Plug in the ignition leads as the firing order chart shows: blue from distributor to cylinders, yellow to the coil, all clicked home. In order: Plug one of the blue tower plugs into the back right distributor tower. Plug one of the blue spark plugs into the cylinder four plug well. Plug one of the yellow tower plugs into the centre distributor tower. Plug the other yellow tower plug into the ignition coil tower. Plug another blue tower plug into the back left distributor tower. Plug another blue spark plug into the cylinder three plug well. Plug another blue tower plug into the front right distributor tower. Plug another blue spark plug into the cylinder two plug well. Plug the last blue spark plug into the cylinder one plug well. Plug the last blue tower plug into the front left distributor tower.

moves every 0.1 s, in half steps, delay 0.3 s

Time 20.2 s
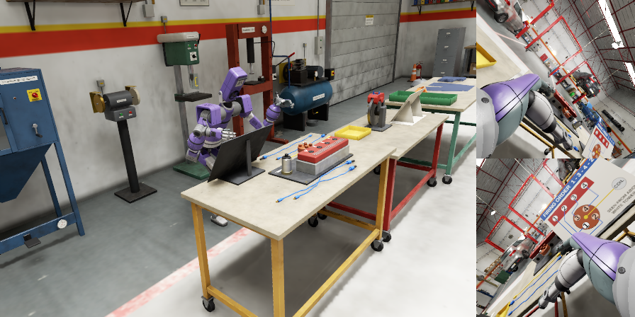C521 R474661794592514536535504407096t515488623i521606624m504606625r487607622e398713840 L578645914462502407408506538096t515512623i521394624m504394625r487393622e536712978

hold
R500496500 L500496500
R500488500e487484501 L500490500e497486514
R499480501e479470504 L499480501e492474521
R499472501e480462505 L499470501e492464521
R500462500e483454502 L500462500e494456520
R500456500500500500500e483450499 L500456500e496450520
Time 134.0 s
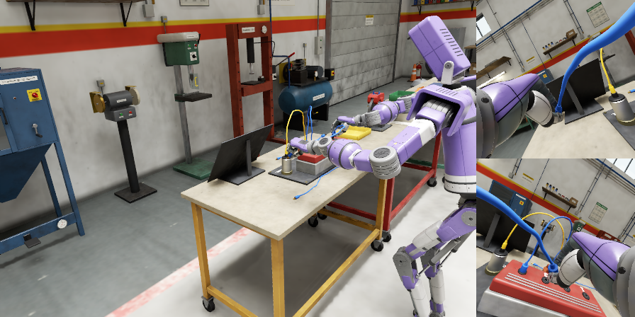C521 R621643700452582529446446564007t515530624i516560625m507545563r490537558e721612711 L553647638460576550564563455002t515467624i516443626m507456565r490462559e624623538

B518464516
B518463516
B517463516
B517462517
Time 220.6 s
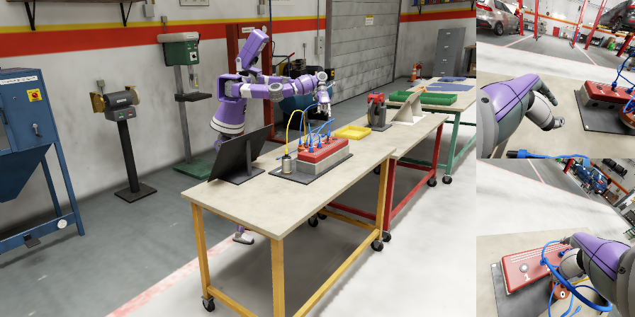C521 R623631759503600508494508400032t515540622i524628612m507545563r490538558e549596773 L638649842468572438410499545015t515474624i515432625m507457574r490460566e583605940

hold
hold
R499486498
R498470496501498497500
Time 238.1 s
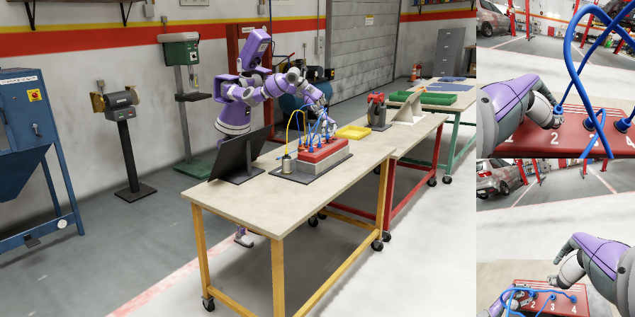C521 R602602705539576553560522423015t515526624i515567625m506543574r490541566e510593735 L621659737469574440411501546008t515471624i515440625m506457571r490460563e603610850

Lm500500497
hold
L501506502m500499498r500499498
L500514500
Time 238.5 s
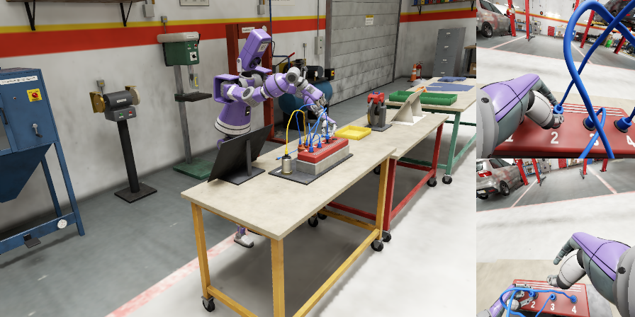C521 R601602705539576553560522423015t515526624i515567625m506543574r490541566e510593735 L621659737470574440411501547007t516470624i517440625m507456566r490459558e603610850

L502518499
L502520499
L501524502
L500528500
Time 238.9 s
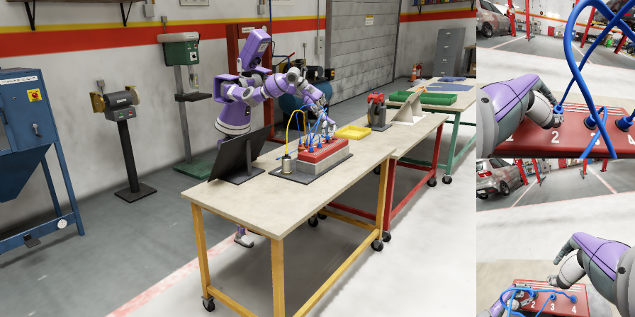C521 R601602705539576553560522423015t515526624i515567625m506543574r490541566e510593735 L621661737470574440412501547007t516470624i517440625m507455564r490458556e603611850

L500526500e495508494
L500532500e495508494
L499536498
R502502496 L499540498
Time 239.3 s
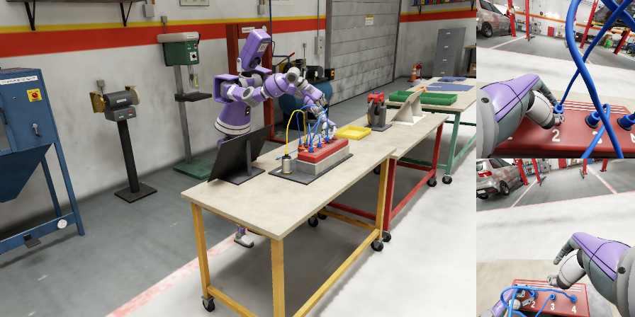C521 R601602705539576553560522423015t515526624i515567625m506543574r490541566e510593735 L621663737470574440412502547008t518470624i517440625m507455564r490458556e602612850

hold
hold
L499512498
L499504498
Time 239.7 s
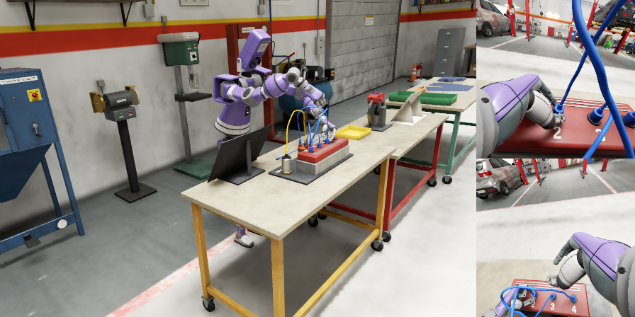C521 R601602705539576553560522423015t515526624i515567625m506543574r490541566e510594735 L622666737470574440411502547008t519471624i517441625m507455564r490458556e602613849

L499498498
L499494498
hold
hold
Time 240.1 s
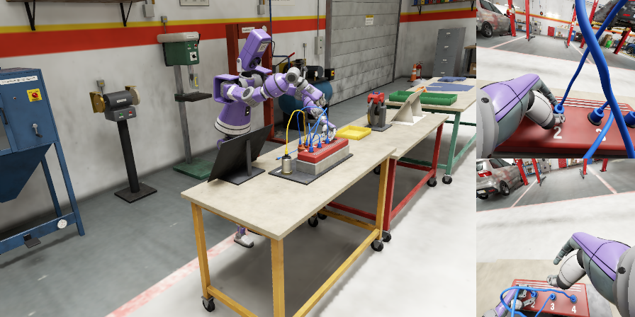C521 R601602705539576553560522423015t515526624i515567625m506543574r490541566e510594735 L622666737470574440411501546008t518471624i517441625m507455564r490458556e602613849

hold
Lt502471489i504526488m500500499r500499499
Lt502478493i503520492r500499500
Lt501492498i501507498r500500501
Lt500501500i500499500m500500501r500501501
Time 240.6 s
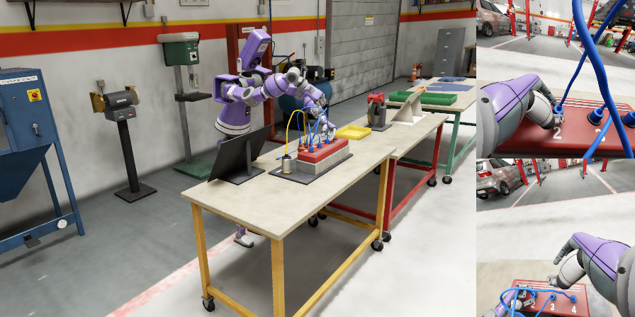C521 R601602705539576553560522423015t515526624i515567625m506543574r490541566e510593735 L622666737470575441411501546008t517471624i516441625m507455563r490457556e602613849

Lt500501500r500501500
Lt500501500i500499500
Lt501501500i500498500
Lt500505500i500494500m500500502r500500501
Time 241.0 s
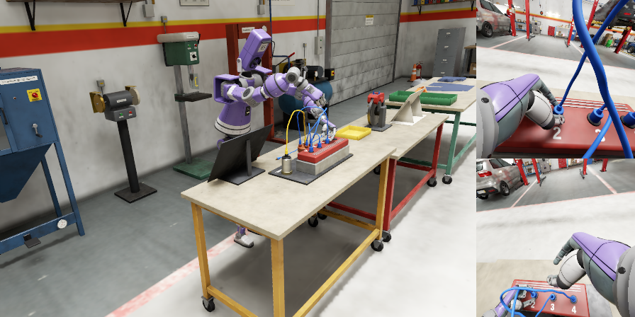C521 R601602705539576553560522423015t515526624i515567625m506543574r490541566e510593735 L622665737470574440411501546011t516473625i516439625m507455563r490458557e602613849

Lt499506500i499492500m500502504r500501505
Lt499504500i499493500m500501507r500501505
Lt499501500m500500506r500501506
Lm500500505r500501505
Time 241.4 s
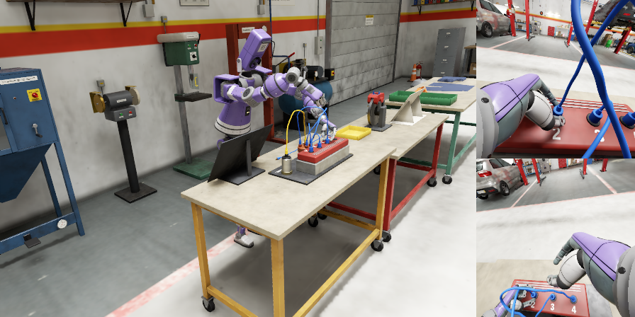C521 R601602705539576553560522423015t515526624i515567625m506543574r490541566e510593735 L621665737470574440411501547018t516477625i516433625m507456566r490458558e602612849

L500500500m500500503
Lr500500502
Lm500500501
R500498500 L500498500
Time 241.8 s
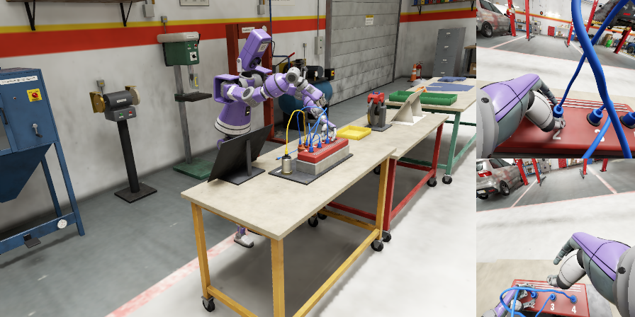C521 R601602705539576553560522423015t515526624i515567625m506543574r490541566e510593735 L621665737470574440411501547021t515478625i516429625m507457573r490460565e602612849

R500500500 L502488506
L506476513
R498502501498500501500 L509464521
R497500503494498499500 L509460526
R492500509482498497500 L505468535500498497500
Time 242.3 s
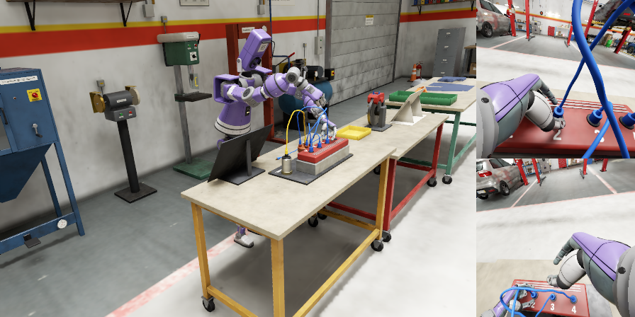C521 R601602705539576553560522423015t515526624i515567625m506543574r490541566e510593735 L622663738470574440411501546021t515478625i516429625m507457574r490460566e603611851

R489500515473496496500 L499480540502498493500e516488544
R492500509482498497500 L492490559504496486500e517496558
R495500504492498499500 L489492577504494483500e516504575
R495502507489498499500 L489496580504494483500e510508575
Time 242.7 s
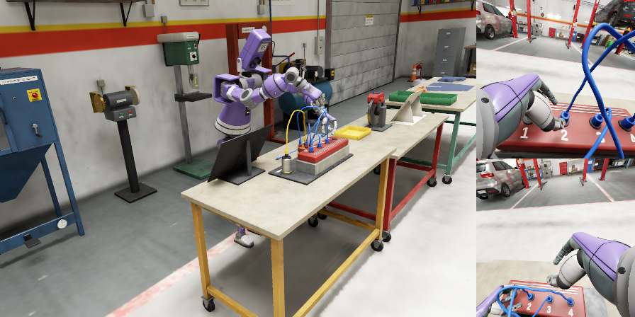C521 R600602706539581544561512422015t515526624i515567625m506543574r490541566e506597733 L623656746473575440411503545021t515478625i516429625m507457574r490460566e607608859

R492500512480498498500 L489494574503494482500e507502567
R487502513473496496500 L491498565504494483500
R484502516468494496500 L495500554504494486500
R483502517466496494500 L499502545504496489500
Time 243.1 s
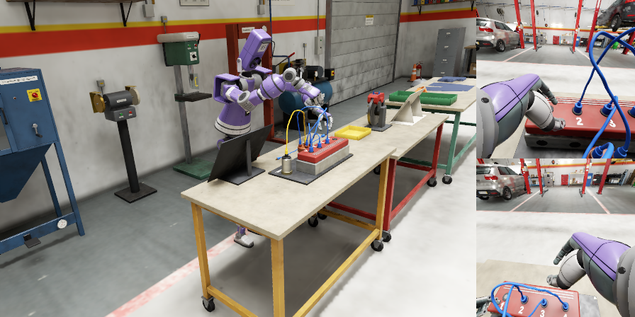C521 R599603708540585535562503422015t515526624i515567625m506543574r490541566e502600732 L622654762486580441410515541021t515478625i516429625m507457574r490460566e610609875

R486502517466496494500 L501502541504496489500
R484504518465494495500 L504500539504496489500
R484504518465494495500 L504500539503496487500
R486502517468496496500e465508495 L507502552506494482500
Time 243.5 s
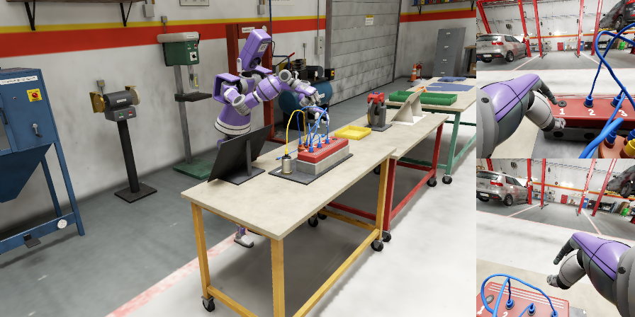C521 R596603710542589516564483425015t515526624i515567625m506543574r490541566e496603730 L622654772496582443410522538021t515478625i516429625m507457574r490460566e610609882

R486504517469496497500 L508504569506490476500
R487502516469494494500 L512504583507488471500e489500559
R487506516471494496500 L512506592507488468500e487500563
R486504514471496496500 L513504593509488467500e483500564
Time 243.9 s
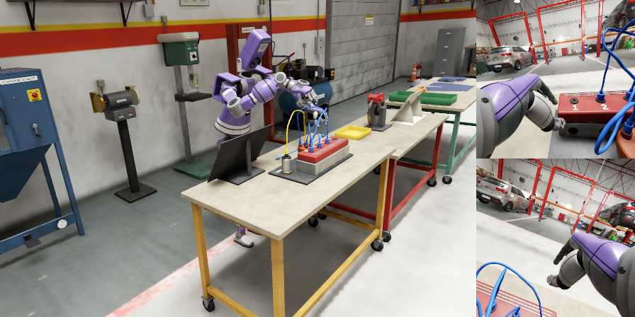C521 R592603713545589492566460436015t515526624i515567625m506543574r490541566e487606729 L624654785511584446412534534021t515478625i516429625m507457574r490460566e608610893

R486504514471496496500 L512506592508488470500e480502561
R489502512476498496500 L511504572505490475500e482500547
R494506508483498498500 L507506552504492483500
R498500504 L505502527502496490500
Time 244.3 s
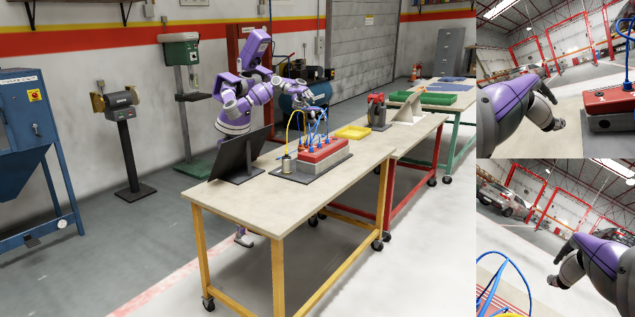C521 R589604716549583473567445450015t515526624i515567625m506543574r490541566e481609728 L627655806536581453420553529021t515478625i516429625m507457574r490460566e605610907

hold
hold
hold
B499502498
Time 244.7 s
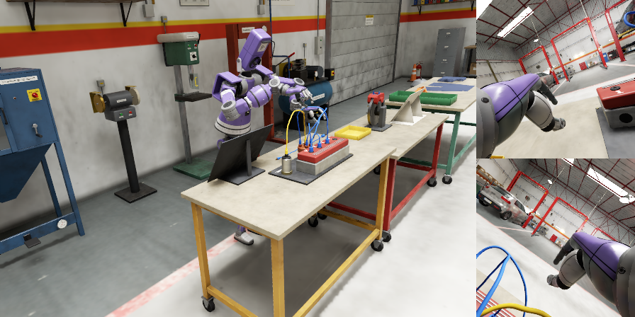C521 R588605717550580468567440455015t515526624i515567625m506543574r490541566e479610729 L628655813544578456424559527021t515478625i516429625m507457574r490460566e603610912

B499506490
L501500502 B498513479
B496520468
B495526460
B495530454
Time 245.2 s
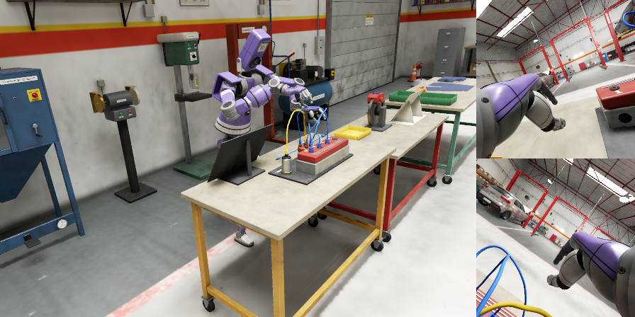C521 R586605716549580467566441453015t515526624i515567625m506543574r490541566e477610732 L628655811543578455424559529021t515478625i516429625m507457574r490460566e606610911

B494533449
B494533448
B495533448
B495531451
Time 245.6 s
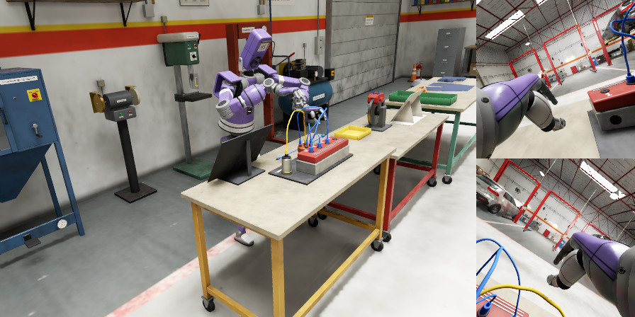C521 R574604717545580461559440446015t515526624i515567625m506543574r490541566e467610747 L629655806537578450429559538021t515478625i516429625m507457574r490460566e620610906

B495528456
B496522465
B497516475
B499509485
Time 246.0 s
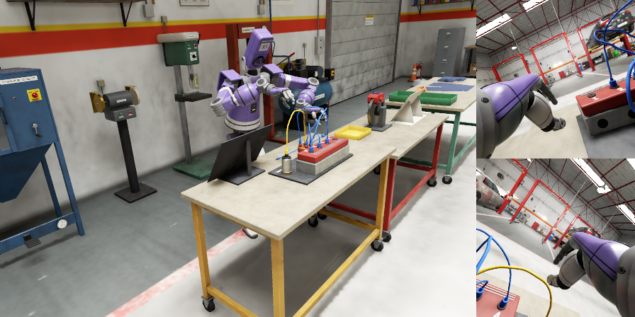C521 R560605719538580454550441437015t515526624i515567625m506543574r490541566e459610764 L628655798529578445435559549021t515478625i516429625m507457574r490460566e634610899

hold
hold
hold
hold
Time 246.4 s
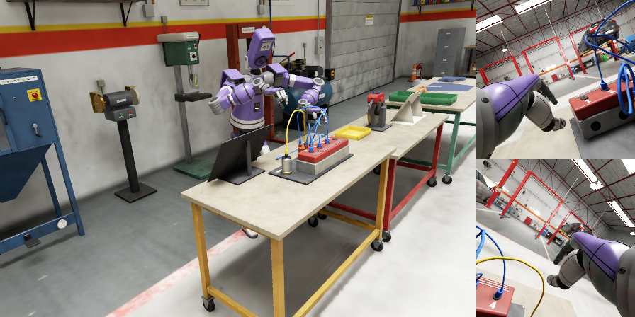C521 R555604720535580452546440434015t515526624i515567625m506543574r490541566e457610770 L627655795525578443439559553021t515478625i516429625m507457574r490460566e639610896

hold
hold
L500500500
hold
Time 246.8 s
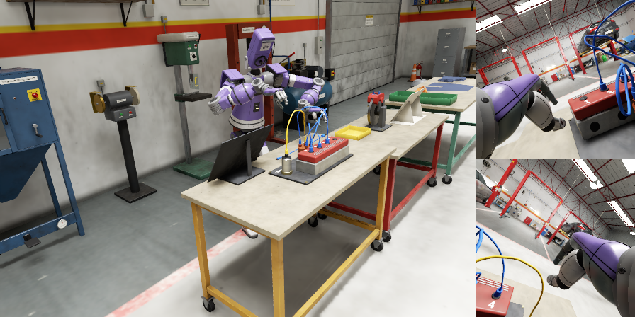C521 R554605720535580452546441434015t515526624i515567625m506543574r490541566e457610770 L627655794525578443439559553021t515478625i516429625m507457574r490460566e638610896

hold
R499520511499500506500i500501500 L503506515508498498500i500499500
R499542522498500515500 L508514532518496496500
R499558531499502522500 L511520547526494494500
R498570537499502527500 L513522555530492491500
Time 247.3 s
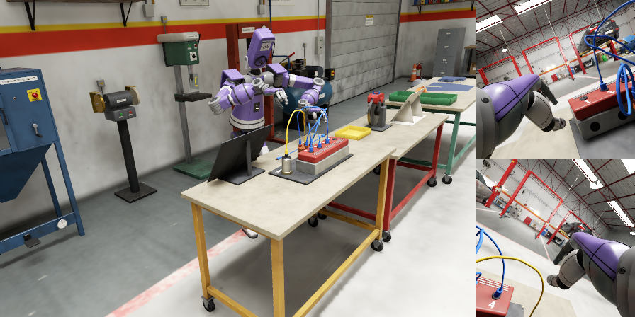C521 R554605720534580452546441434015t515526624i515567625m506543574r490541566e457610770 L627655795525578443439558553021t515478625i516429625m507457574r490460566e638609897

R498578540498502529500 L514524558532492492500
R498578540497502530500 L513526560533492493500
R498578540497502530500e515516502 L515528561534492492500
R498576540498500529500 L513528560533492491500
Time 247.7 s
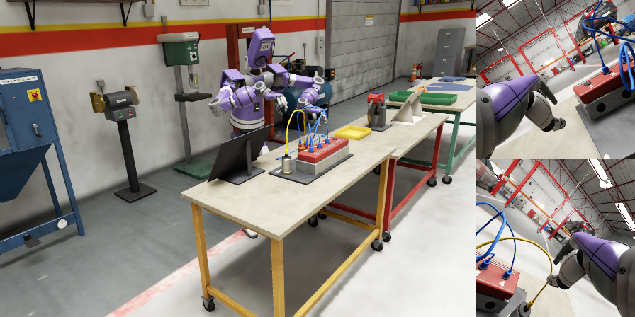C521 R553619727520585450555449434015t515526624i515568625m506543574r490541566e458614771 L630660806532586461439550561021t515478625i516428625m507457574r490460566e639607901

R498578540498500529500 L515526561533490493500
R498580540498502529500 L514528558533490493500
R498576540498502529500 L514528558533492491500
R498578540498502529500e534528505 L514528558534492492500
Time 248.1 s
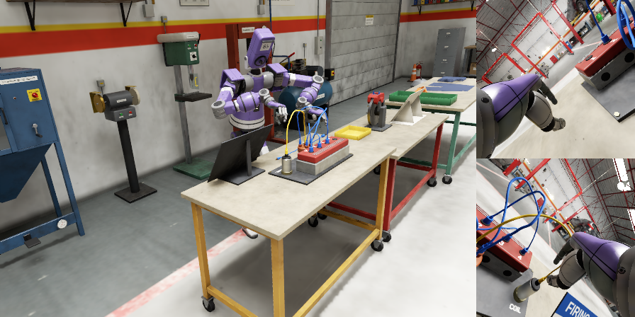C521 R552634735503586449564459435015t515526624i515568625m506543574r490541566e461617771 L632666819539591483438539568021t515478625i516428625m507457574r490460566e638606904

R498580540497502530500e536526506 L513528560533492493500e501498498
R498580540497502530500e538530510 L515528561533492493500
R498578540498502529500e539534512 L515528559533492491500
R498580540498502529500e540536515 L515532561534492492500
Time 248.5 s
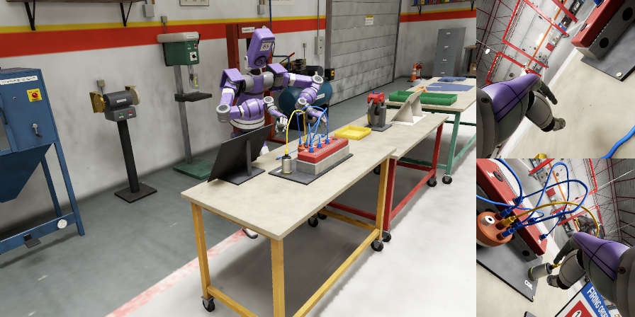C521 R551654745481582447571474434015t515526624i515568625m506543574r490541566e469626773 L636673835545589512435523572021t515478625i516428625m507457574r490460566e638606905

R497580542498502529500e540536518 L515530559534490492500
R498576540498502529500e540532522 L515528556532490492500
R499562531499500522500e532526520 L510524544523494495500
R499544522498500515500 L506516531518496496500
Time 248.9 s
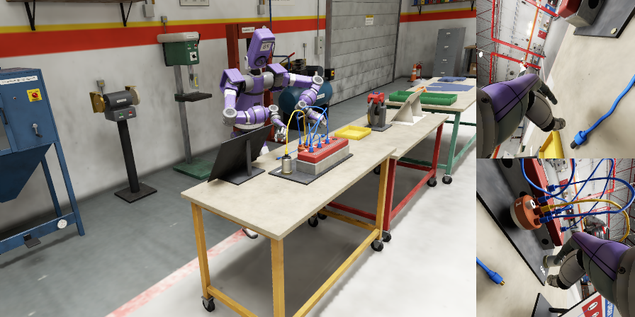C521 R550671754463575446574489434015t515526624i515568625m506543574r490541566e478633777 L640679849549580536431509572021t515478625i516428625m507457574r490460566e638608905

R498526512500500509500 L504510518
L502502505503500499500
R500500500
hold
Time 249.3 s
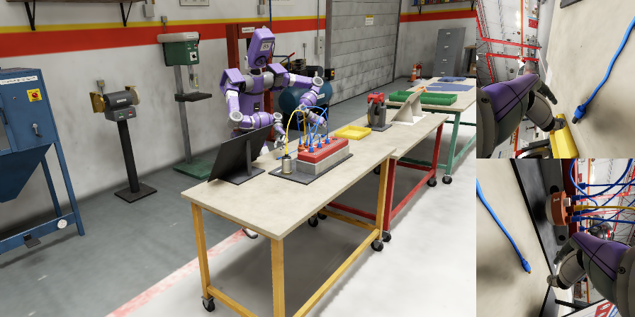C521 R549683760451568445575499433015t515526624i515568625m506543574r490541566e483638780 L642683858550570551428500570021t515478625i516428625m507457574r490460566e638609904

hold
R500516500 L500516500500498500500
R502532501500502500500 L503534499500496500500
R503546499 L503546499500496500500
R503550499 L503548499500496500500
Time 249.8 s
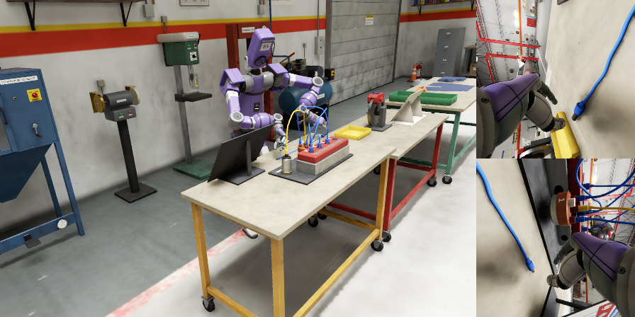C521 R549683760451568445575500434015t515526624i515568625m506543574r490541566e483638780 L642683859550570551428500570021t515478625i516428625m507457574r490460566e638610904

R500546500501500498500 L503544499
R500534500 L500534500
R500524500 L498524499
R500514500500500500500e504500500 L500514500
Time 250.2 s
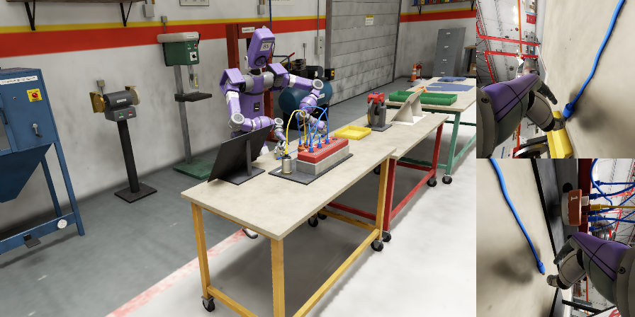C521 R549693760450568445574500433015t515526624i515568625m506543574r490541566e484642784 L643693859548570553426500567021t515478625i516428625m507457574r490460566e637615900

R500508500 L500506500500500500500
R500502500 L500502500
hold
hold
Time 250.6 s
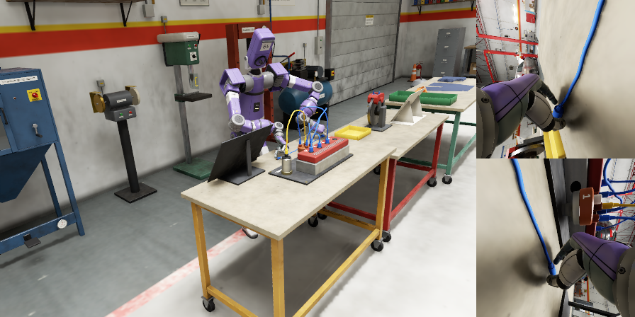C521 R549698760451568446574500433015t515526624i515568625m506543574r490541566e485643784 L643698859548570553426500567021t515478625i516428625m507457574r490460566e636617898

Rt500502500i500498500 Lt500496500i500502500
Rt500504500i500496500 Lt500494500i500505500
Rt500504500
Rt500504500i500496500 Lt500495500i500505500
Rt500503500i500496500 Lt500495500i500505500
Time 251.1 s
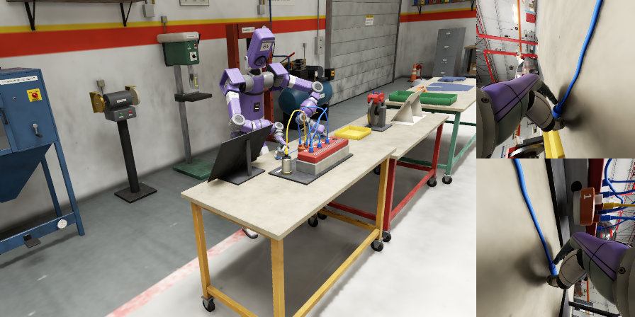C521 R549698760451568446574500433014t515527624i515567625m506543574r490541566e485643784 L643698859548570553426500567019t515476625i516429625m507457574r490460566e636617898

Rt500503500i500496500 Lt500495500i500505500
Rt500503500i500496500 Lt500495500i500505500
Rt500503500i500495500 Lt500496499i500504499
Rt500504500i499500500 Lt501488496i502512496m500500498r500500498
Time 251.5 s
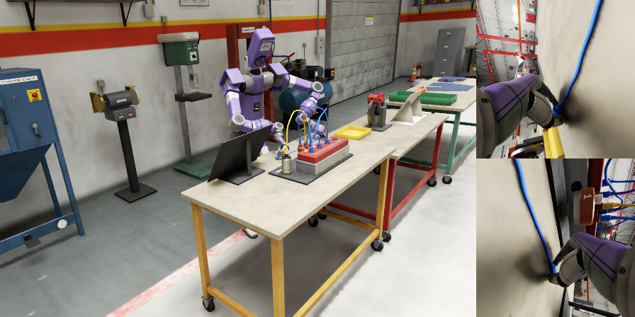C521 R549698760451568446574500433007t515531624i516563625m506543574r490541566e485643784 L643698859548570553426500567010t515471625i516434626m507457574r490460566e636617898

Rt500504499i501495498r500500499 Lt502481493i503519493m500500497r500500497
Rt501511496i502487495m500500497r500500497 Lt502479492i503520492m500500497r500500497
Rt502518493i504480492 Lt502479492i503521492m500500497r500500497
Rt502520492i503480492m500500497r500500497 Lm500500497r500500497
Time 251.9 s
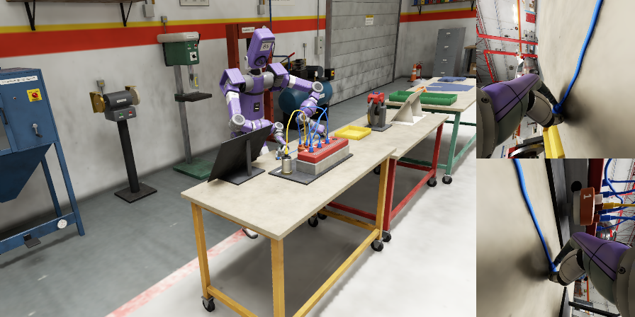C521 R549698760451568446574500433004t515534624i515561626m506543574r490541566e485643784 L643698859548570553426500567007t515468624i516437625m507457573r490460565e636617898

Rm500500497r500500497 Lm500500497r500500497
Rm500500497r500500497 Lt501480493m500500497r500500497
Ri504480492m500500497r500500497
Rm500500497r500500497 Lm500500497r500499498
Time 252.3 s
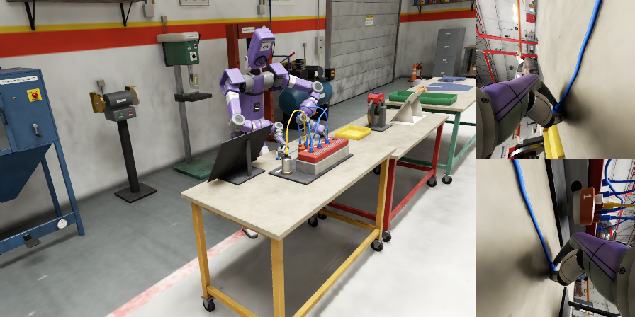C521 R549698760451568446574500433001t515535624i516558625m506544571r490541563e485643784 L643698859548570553426500567005t516467624i515438625m507456569r490459561e636617898

Rr500497498
hold
Rt503518493 Lm500499498r500499499
hold
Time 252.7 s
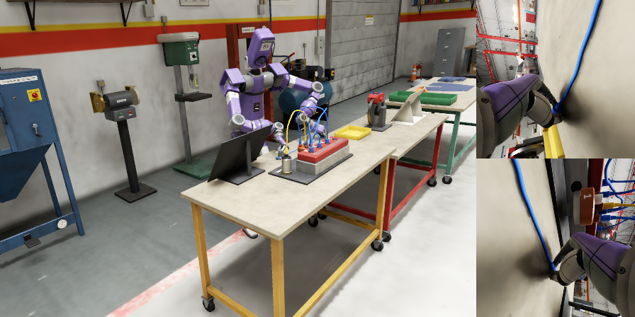C521 R549698760451568446574500433001t515535623i518559625m506544567r490541559e485643784 L643698859548570553426500567005t515467624i515438625m507456565r490459558e636617898

Rt504518494
hold
hold
hold
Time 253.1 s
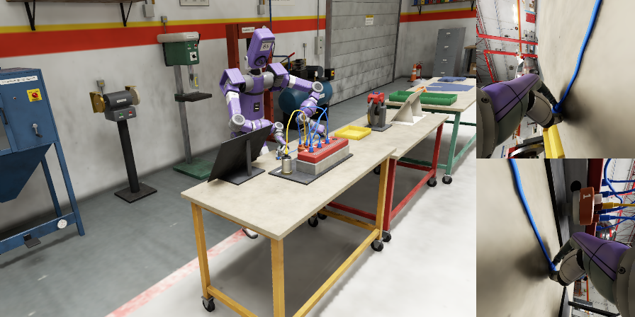C521 R549698760451568446574499432001t514535623i518559625m506544567r490538558e485643784 L643698859548570553426500567006t515467624i515438625m507455563r490458557e636617898

hold
hold
Lr500502501
hold
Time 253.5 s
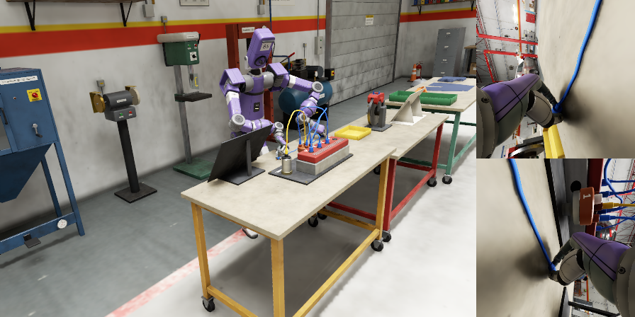C521 R549698760451568446574499432001t515535624i518558625m506544567r490538558e485643784 L643698859548570553426500567006t515467624i515438625m507455563r490460558e636617898

Lr500502501
Lr500502501
Lr500502501
Lr500502501
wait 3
R503482504503500499500 L499480497499500502500
R504460505505502496500 L496458495497500505500e508472514
R504438505505504491500 L495438493494502506500e510460524
R506424506505506487500 L492430489493502508500
R505420503508508482500 L493434476491502511500
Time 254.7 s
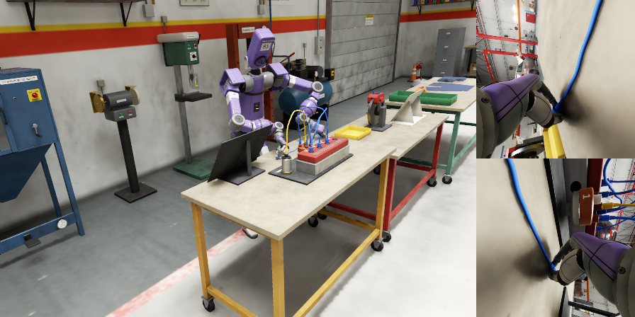C521 R550695761451569446574500432001t515535624i519558625m506544567r490538558e484642783 L642695858548571552426500567006t515467624i515438625m507455563r490462559e637614900

R505426498514512475500e486478483 L493446462490502515500
R506438494515512474500 L492458448485504519500
R504452493512510475500 L492466436481504522500
R503462495510510478500 L490468426479504525500
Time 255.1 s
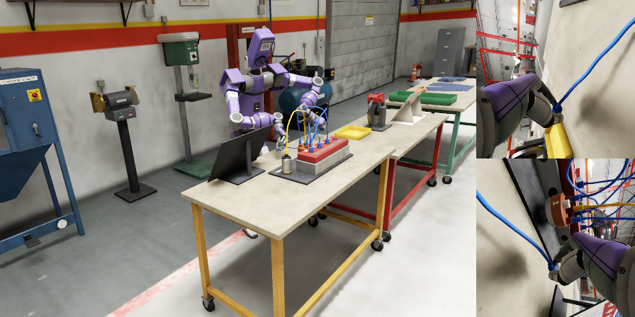C521 R551679762458578453570495429001t515535624i519558625m506544567r490538558e482637779 L641681854543577547427498569006t515467624i515438625m507455563r490462559e638607905

R502466496511510481500 L491466417477506529500
R502468496511508481500 L492464416477506529500
R503468495509508480500 L490464415476506528500
R503470495508508482500 L489464416476506528500e504484480
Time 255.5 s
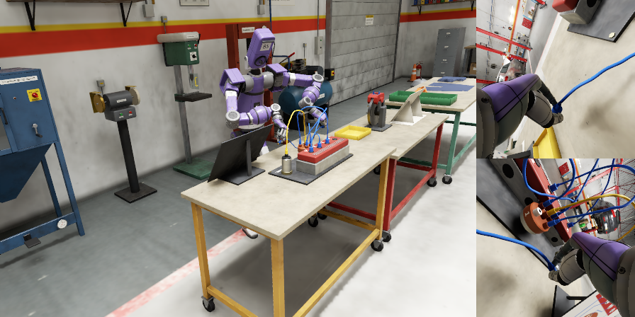C521 R552670761469587463563490423001t515535624i519558625m506544567r490538558e479636778 L638674841531588536430496571006t515467624i515438625m507455563r490462559e639604904

R503468495509510480500 L490464415475506529500
R502468496511510481500 L492466416476506530500
R500468496511508481500e487492495 L492466416477504529500
R501464494511508476500e485490494 L494472428480504523500
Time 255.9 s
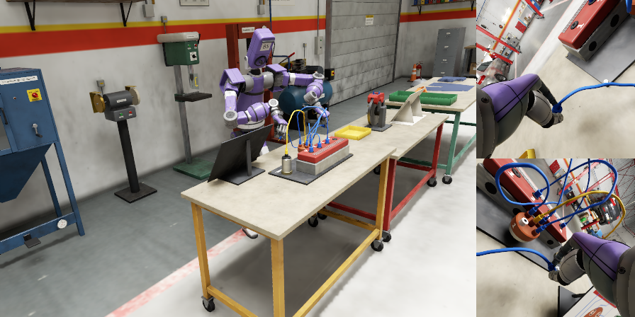C521 R553663760480594471556486418001t515535624i519558625m506544567r490538558e476635778 L635667821512597519434494575006t515467624i515438625m507455563r490462559e640601900

R503458490513512473500 L494478440482504520500
R505458491514514471500 L496480450483504518500
R506458489515512469500 L498480453484502516500
R508462486515512469500 L503484454484502516500
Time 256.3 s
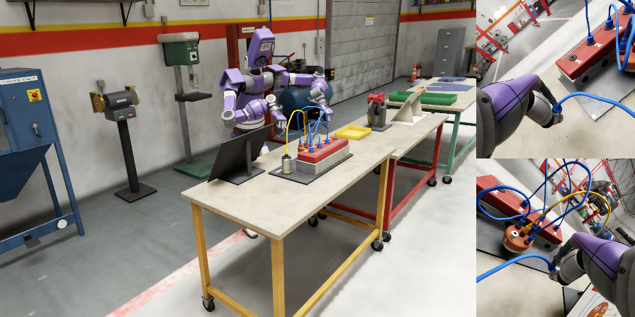C521 R554654759497598481546485413001t514535624i519558625m506544567r490538558e473634777 L633659801490599501439493579006t515467624i515438625m507455563r490462559e640600893

R510468482515514469500 L505484450486504517500
R513474480515514469500 L507486449486502517500
R516480475515512469500 L511484447483502518500e498500474
R521490470516512468500 L517484445482504520500
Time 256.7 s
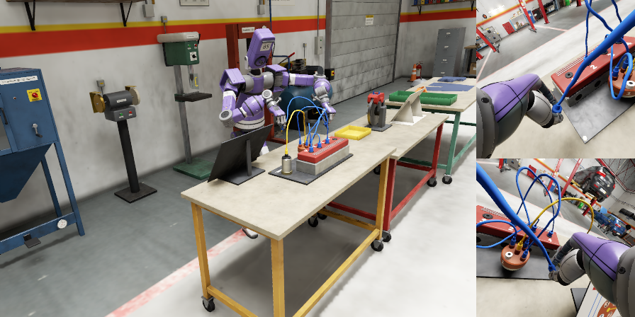C521 R557645757518598491534485407001t514535624i519558625m506544567r490538558e471634778 L632655790477597490442495581006t515467624i515438625m507455563r490462559e640601889

R525500463516512468500 L520484443482504520500
R532516454515512469500 L525488443481502522500
R539526446516512468500e507522516 L528490445481502522500
R541534443514514467500e513522518 L530492450485502519500
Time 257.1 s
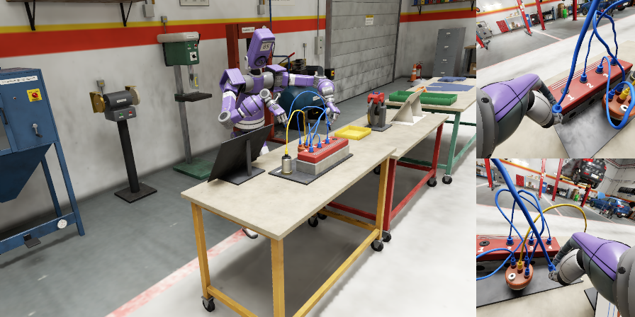C521 R561642752538592499523489403001t514535624i519558625m506544567r490538558e470636779 L634652779464591481445496583006t515467624i515438625m507455563r490462559e640601884

R539536446512512470500 L525494454487502516500
R527524464509508480500 L519500449484502516500
R513514484503504490500 L510514444486502517500
R506504494500502496500 L495524456491500511500
